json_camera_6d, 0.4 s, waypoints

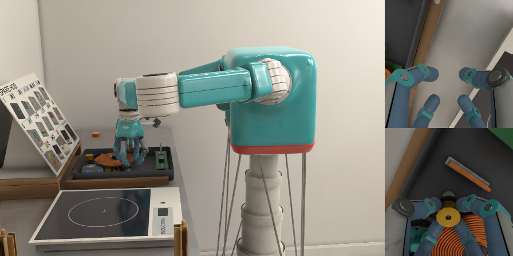R -231 72 1537, 1 97 23, -11 23 -97, 25, tips 0 -21 123, 20 0 124, 0 17 123, -17 0 123. L -184 98 1267, 1 97 24, 95 6 -30, 36, tips 0 25 123, 25 0 123, 0 -25 123, -24 0 123. Base. Camera 1296, 0 -97 -24
{"right": {"position": [-0.231, 0.072, 1.537], "rotation": [0.993, 0.019, -0.112, -0.114, 0.231, -0.966], "gripper": 0.025, "thumb": [0.000, -0.021, 0.123], "index": [0.020, 0.000, 0.124], "middle": [0.000, 0.017, 0.123], "ring": [-0.017, 0.000, 0.123]}, "left": {"position": [-0.184, 0.098, 1.267], "rotation": [0.304, -0.231, 0.924, 0.953, 0.065, -0.297], "gripper": 0.036, "thumb": [0.000, 0.025, 0.123], "index": [0.025, 0.000, 0.123], "middle": [0.000, -0.025, 0.123], "ring": [-0.024, 0.000, 0.123]}, "base": [0.000, 0.000, 0.000]}

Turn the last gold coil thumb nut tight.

{"right": {"position": [-0.230, 0.073, 1.538], "rotation": [0.951, -0.083, 0.298, 0.309, 0.219, -0.925], "gripper": 0.039, "thumb": [0.000, -0.025, 0.123], "index": [0.026, 0.000, 0.123], "middle": [0.000, 0.028, 0.123], "ring": [-0.026, 0.000, 0.123]}, "left": {"position": [-0.184, 0.097, 1.267], "rotation": [0.304, -0.231, 0.924, 0.953, 0.065, -0.297], "gripper": 0.036, "thumb": [0.000, 0.024, 0.123], "index": [0.025, 0.000, 0.123], "middle": [0.000, -0.025, 0.123], "ring": [-0.025, 0.000, 0.123]}, "base": [0.000, 0.000, 0.000]}
